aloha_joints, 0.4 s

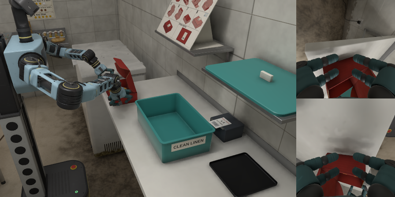R joints 75 63 -91 114 79 -49 -123, 491 -159 897, 31 41 -86, -95 15 -27, 27, tips 19 -21 109, 19 22 109, -19 22 109, -19 -22 108. L joints 30 57 -47 125 -138 64 64, 485 160 890, 53 -27 -80, 85 19 49, 27, tips 18 22 109, 19 -22 109, -19 -22 110, -19 21 109. Torso joints 697. Base. Camera 233 -1380 1602, 28 83 -48, 94 -33 -1
[0.519, 0.989, -0.829, 2.182, -2.416, 1.119, 1.124, 0.25, 0.018, 0.022, 0.109, 0.019, -0.022, 0.109, -0.019, -0.022, 0.110, -0.019, 0.021, 0.109, 1.308, 1.099, -1.586, 1.985, 1.371, -0.850, -2.151, 0.24, 0.019, -0.021, 0.109, 0.019, 0.022, 0.109, -0.019, 0.022, 0.109, -0.019, -0.022, 0.108, 0.697, 0.000, 0.000, 0.000]

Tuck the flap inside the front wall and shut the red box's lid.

[0.477, 1.031, -0.622, 2.200, -2.173, 1.078, 1.471, 0.25, 0.018, 0.023, 0.109, 0.019, -0.022, 0.109, -0.019, -0.022, 0.110, -0.019, 0.021, 0.109, 1.311, 1.201, -1.490, 2.077, 1.348, -0.760, -1.667, 0.25, 0.019, -0.022, 0.109, 0.019, 0.022, 0.109, -0.019, 0.022, 0.110, -0.019, -0.022, 0.109, 0.697, 0.000, 0.000, 0.000]
